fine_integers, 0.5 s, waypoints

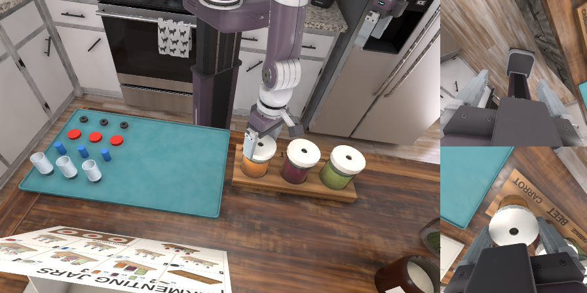R 415 -318 132, 2 0 -100, -4 100 0, 86. L 385 152 300, 0 0 -100, 0 -100 0, 94. Base. Camera 664 -715 641, -46 45 -76, 63 77 8
41536,-31778,13234,-559,31247,-58,8591,38456,15195,29976,-31401,1,26,9400,0,0,0

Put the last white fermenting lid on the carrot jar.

41572,-31718,13128,-561,31269,-184,9400,38533,15187,29948,-31405,1,15,9400,-5,-4,2
